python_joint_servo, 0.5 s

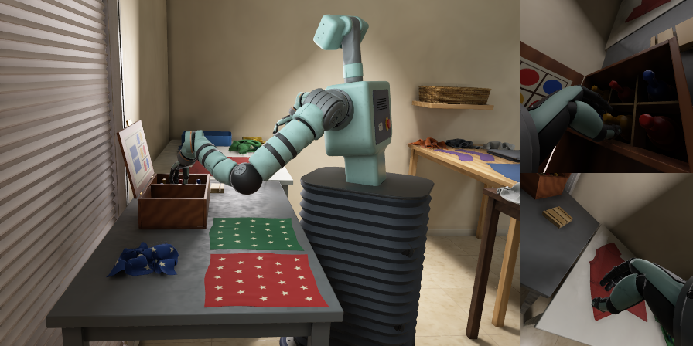R joints 22 80 -10 126 89 -75 48, 453 -309 188, 0 0 -100, 94 34 0, 23, tips 13 21 105, 18 57 105, 4 57 106. L joints 33 44 -15 97 64 -83 39, 568 284 76, 0 -1 -100, -98 21 -1, 26, tips 13 -20 105, 18 -59 105, 3 -58 105. Torso joints 217. Base. Camera -344 1395 478, 46 -86 -24, -88 -48 3
right.servo_j([0.391, 1.398, -0.176, 2.195, 1.549, -1.314, 0.835])
right.gripper.move(0.023)
right.move_thumb(0.013, 0.021, 0.105)
right.move_index(0.018, 0.057, 0.105)
right.move_middle(0.004, 0.057, 0.106)
left.servo_j([0.581, 0.761, -0.265, 1.698, 1.121, -1.453, 0.682])
left.gripper.move(0.026)
left.move_thumb(0.013, -0.020, 0.105)
left.move_index(0.018, -0.059, 0.105)
left.move_middle(0.003, -0.058, 0.105)
torso.move(0.217)
base.move(0.000, 0.000, 0.000)

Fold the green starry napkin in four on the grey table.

right.move_index(0.018, 0.058, 0.105)
left.servo_j([0.630, 0.808, -0.255, 1.791, 1.217, -1.589, 0.802])
left.move_index(0.018, -0.058, 0.106)
left.move_middle(0.004, -0.058, 0.105)
